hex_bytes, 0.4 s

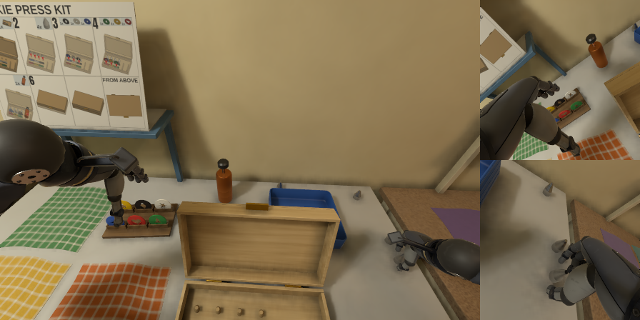R 464 592 296, 0 100 0, 44 0 90, 29, tips 15 17 124, 15 77 125, 6 44 74, -10 40 66, -22 39 60. L -232 334 297, 0 100 0, -3 0 -100, 96, tips 15 12 123, 21 -106 124, 4 -106 125, -12 -107 122, -28 -104 102. Base. Head 1 38. Camera 610, 0 62 79, 100 0 0

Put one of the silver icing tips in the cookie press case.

7FD80481C800800800C427FF8407FF8047D57FF800800800800800800800800800800800800800800800000800800800800800800800800800800800800800800800800800800800800
